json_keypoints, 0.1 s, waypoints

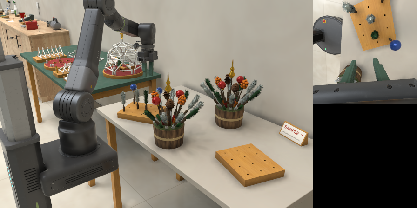R 553 230 259, -11 -11 -99, 95 28 -14, 39. Base. Camera -312 -1103 756, 52 76 -39, 82 -57 -3
{"arm": {"points": [565.9, 243.4, 377.3, 525.0, 222.0, 262.7, 580.7, 238.4, 254.8]}, "base": [0.0, 0.0, 0.000]}

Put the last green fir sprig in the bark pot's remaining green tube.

{"arm": {"points": [571.2, 262.7, 360.6, 533.9, 255.1, 243.1, 589.0, 274.8, 239.0]}, "base": [-0.1, 0.2, 0.000]}
